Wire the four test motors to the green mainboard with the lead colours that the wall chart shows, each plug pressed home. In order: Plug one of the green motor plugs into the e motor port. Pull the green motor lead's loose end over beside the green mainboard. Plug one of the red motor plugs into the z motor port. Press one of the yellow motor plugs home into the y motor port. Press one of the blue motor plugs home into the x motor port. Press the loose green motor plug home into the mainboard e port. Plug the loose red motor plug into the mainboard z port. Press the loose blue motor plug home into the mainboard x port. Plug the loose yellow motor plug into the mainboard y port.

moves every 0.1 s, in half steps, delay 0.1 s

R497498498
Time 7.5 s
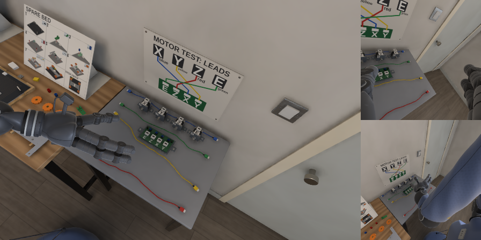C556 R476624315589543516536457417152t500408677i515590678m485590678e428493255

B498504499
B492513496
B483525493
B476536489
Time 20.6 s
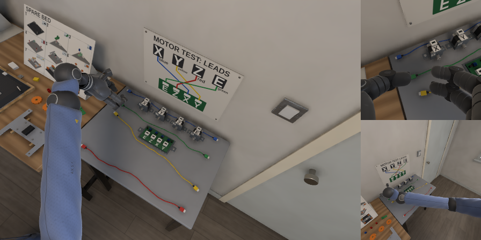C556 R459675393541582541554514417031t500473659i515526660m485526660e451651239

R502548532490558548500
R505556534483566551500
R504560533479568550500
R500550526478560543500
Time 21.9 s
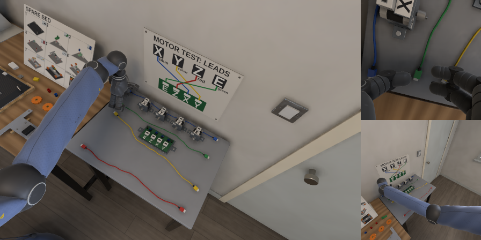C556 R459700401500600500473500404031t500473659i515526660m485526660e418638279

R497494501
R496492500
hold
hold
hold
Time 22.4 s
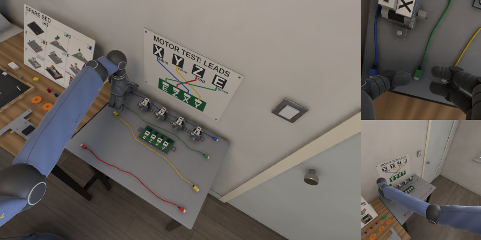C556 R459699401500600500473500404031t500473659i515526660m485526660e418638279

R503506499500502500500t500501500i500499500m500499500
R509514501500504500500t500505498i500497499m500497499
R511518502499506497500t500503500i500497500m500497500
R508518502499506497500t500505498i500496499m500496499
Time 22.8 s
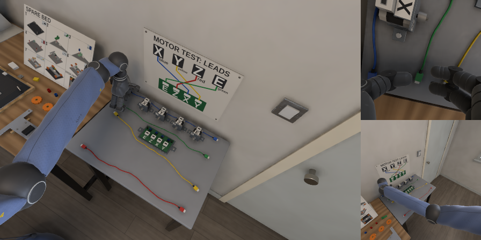C556 R461702401500600500471500404025t500476658i515524659m485524659e418637280

R503520499t500510496i500491497m500491497
R499520497t500500499i500499500m500499500
R499514497t500503499i500496499m500496499
R498508499t500495503i500503502m500503502
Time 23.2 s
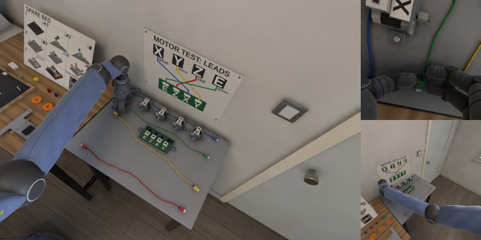C556 R462707402500600500469500405016t500480656i515519658m485519658e417636281

hold
hold
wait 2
R497498498
R494498499
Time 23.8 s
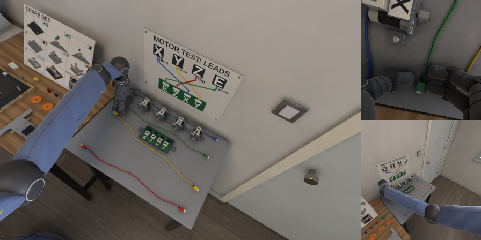C556 R462708402501600500469500405022t500477658i515521660m485521660e417636281

R496498500
R498498499
R498500499
Rt500507500i500495500m500495500
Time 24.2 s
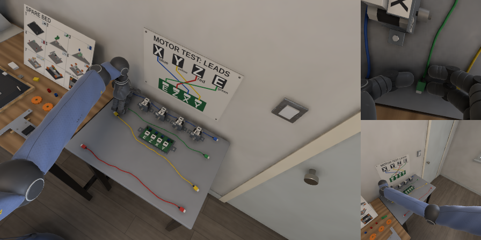C556 R461708402501600500469500405022t500477658i515521660m485521660e417636281

hold
Ri500495500m500495500
Rt500503500i500495500m500495500
Rt500502500i500495500m500495500
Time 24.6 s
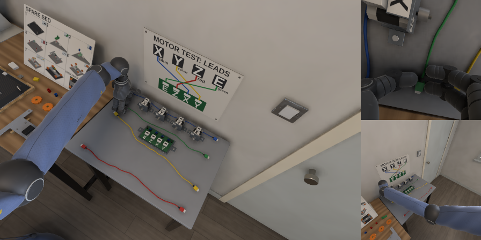C556 R461708402501600500469500405010t500484658i515516660m485516660e417636281

Rt500498500i500495500m500499500
Ri500495500m500501500
Ri500495500
Ri500495500
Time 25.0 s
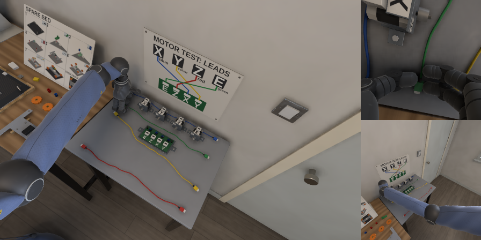C556 R461708402501600500469500405008t500482658i515511660m485514660e417636281

Ri500495500
Ri500495500
Rt500501500i500500499m500499500
Rt500504499i500500499m500498499
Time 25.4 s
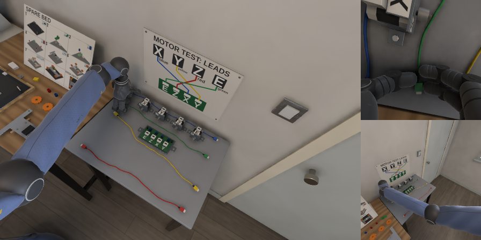C556 R461708402501600500469500405006t500482658i515505660m485515660e417636281

Rt500505498i500499498m500496498
R497498498t500505498i500497499m500496498
Rt500502499i500498499m500497499
R498498499t500501500i500499500m500498500
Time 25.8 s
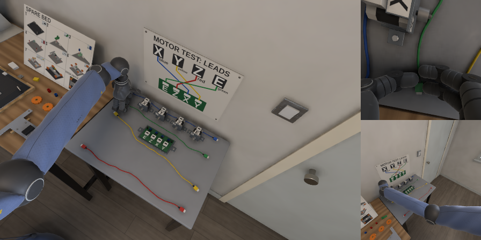C556 R461708402501600500469500405002t500485657i515505659m485513659e417636281

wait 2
Rt500502500
Rt500503499i500498499m500497499
hold
Rt500504499i500497499m500496499
hold
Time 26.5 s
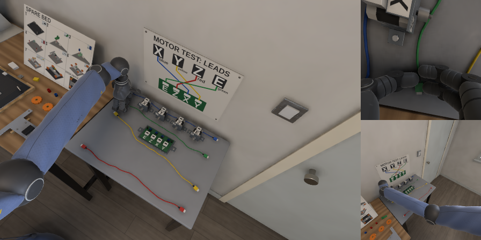C556 R461708402501600500470500405001t500485658i515505659m485514660e417636281

Rt500504498
Ri500497498m500495498
Rt500503499i500499499m500496499
Rt500498499i500506500m500501499
Rt500493501i500514501m500506500
Rt500492502i500515501m500507501
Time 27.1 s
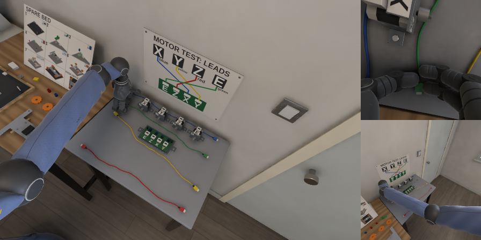C556 R461708402501600500470500405006t500484657i515510659m485515659e417636281

Rt500493502i500513501m500507501
Rt500494502i500509501m500506501
Rt500495501i500506500
hold
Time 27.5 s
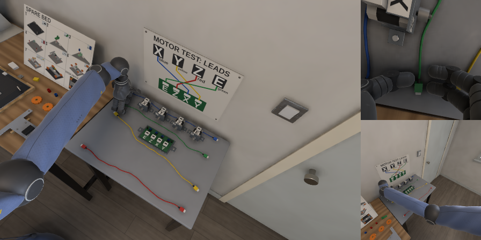C556 R461708402501600500470500405022t500478658i515522660m485521660e417636281

R496498500
R492498505
R491498506t500502500m500499500
Rt500505499i500497499m500497499
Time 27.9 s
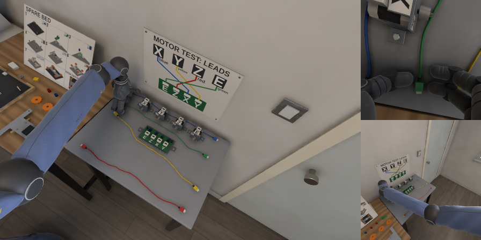C556 R461708402501600500469500405025t500476658i515525660m485523660e416636282

Rt500506498i500496498m500496498
Ri500496499
hold
Rt500496502i500500502m500502502
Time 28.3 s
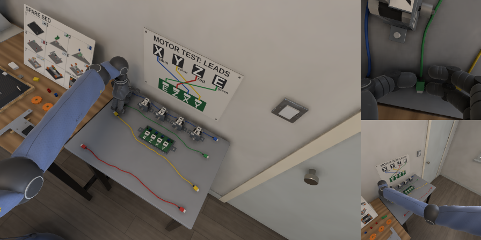C556 R460708403501600500469500405016t500482656i515521658m485519658e416635282

Rm500502502
R497496498
Rt500498501
hold
hold
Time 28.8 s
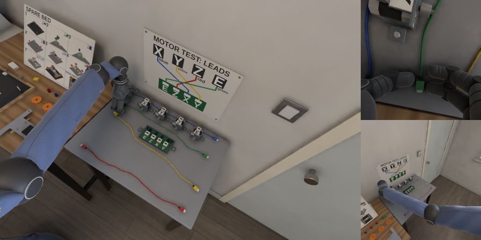C556 R460708403501600500469500405020t500478658i515521660m485521660e416635282

hold
R500500500t500499501
R499500502
R499498502
Rt500504500i500495500m500495500
R498498499t500505500
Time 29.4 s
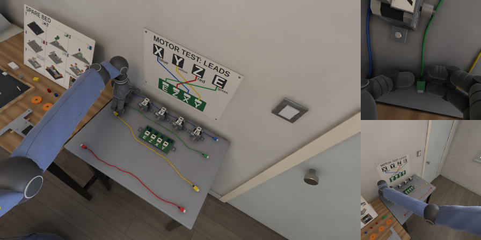C556 R461708403501600500469500405019t500479658i515520660m485520660e416635283

Ri500495500m500495500
Rt500503500i500495500m500495500
Rt500503500i500495500m500495500
Rt500498500i500495500m500501500
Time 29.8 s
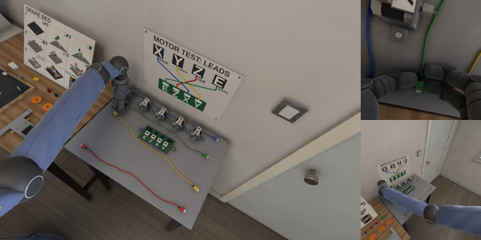C556 R461708403501600500470500405008t500483658i515514660m485514660e416635282

Ri500495500m500501500
Ri500495500
Ri500495500
Ri500495500
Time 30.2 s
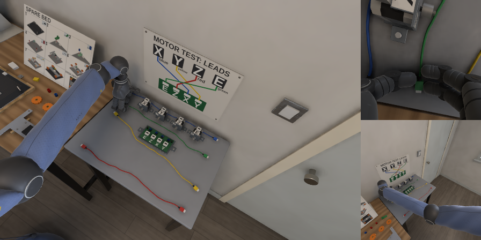C556 R461708403501600500469500405008t500481658i515509660m485515660e416635283

Ri500495500
Rt500502500i500500499m500499500
Rt500504499i500499499m500497499
Rt500506498i500498498m500496498
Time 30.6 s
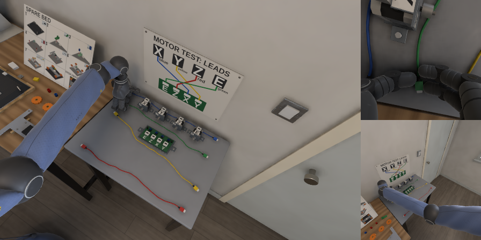C556 R461708403501600500469500405006t500481658i515505660m485515660e416635283

Rt500506498m500496498
Rt500505499m500496499
Rt500503499i500499499m500497499
Ri500498499
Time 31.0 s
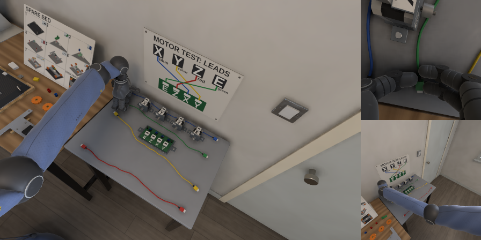C556 R461708403501600500469500405004t500483658i515505659m485514660e416635283

Rt500504498m500496499
R498492499t500505498i500497499
R499480497501498498500i500496498m500495498
R502458497504494493500i500497499
